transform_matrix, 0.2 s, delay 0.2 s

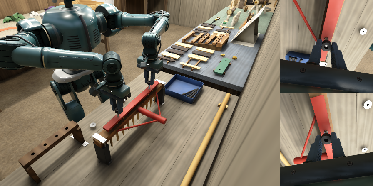R 516 -127 211, 0 1 -100, -99 -17 0, 21. L 477 109 213, 0 1 -100, -98 -18 0, 21. Base. Camera 953 -438 702, -56 56 -61, 71 70 -1
right matrix: 0.171 -0.985 0.004 0.516 -0.985 -0.171 0.006 -0.127 -0.005 -0.005 -1.000 0.211; gripper: 0.021
left matrix: 0.181 -0.983 -0.002 0.477 -0.983 -0.181 0.009 0.109 -0.009 0.000 -1.000 0.213; gripper: 0.021
base: 0.000 0.000 0.000

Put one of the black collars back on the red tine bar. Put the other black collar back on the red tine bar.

right matrix: 0.170 -0.985 0.005 0.516 -0.985 -0.170 0.006 -0.127 -0.005 -0.006 -1.000 0.202; gripper: 0.000
left matrix: 0.181 -0.983 -0.003 0.477 -0.983 -0.181 0.010 0.109 -0.010 0.001 -1.000 0.203; gripper: 0.000
